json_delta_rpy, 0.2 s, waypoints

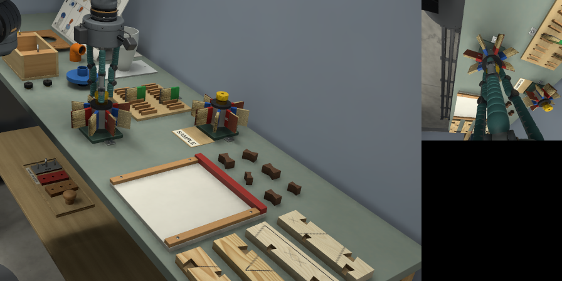R 416 -151 120, 0 0 -100, 46 89 0, 33. Base. Camera -134 -1292 685, 56 68 -47, 81 -58 12

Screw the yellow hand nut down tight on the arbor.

{"arm": {"position": {"x": 0.7, "y": 0.7, "z": 0.1}, "rotation": {"roll": 0.0, "pitch": 0.0, "yaw": -0.2}, "grip": 0.23}}
